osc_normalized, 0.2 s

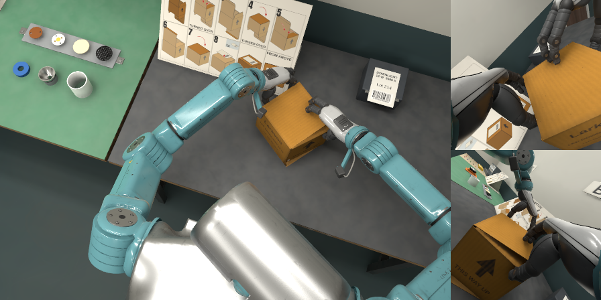R 533 -58 959, 26 34 -90, 55 72 43, 72, tips 13 -2 124, 21 83 125, 5 89 126. L 589 65 940, 6 -16 -99, -85 51 -13, 69, tips 15 -4 124, 27 -87 126, 4 -89 125. Base. Camera 10 18 2102, 30 11 -95, 33 -94 0

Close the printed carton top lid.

[-0.017, -0.020, -0.002, 0.002, 0.003, 0.095, -0.19, 0.000, 0.000, 0.000, 0.000, 0.000, 0.000, 0.000, 0.000, 0.000, -0.062, -0.004, -0.003, -0.004, 0.000, 0.097, -0.43, 0.000, 0.000, 0.000, -0.012, -0.008, -0.006, 0.000, 0.000, 0.000, 0.000, 0.000, 0.000]
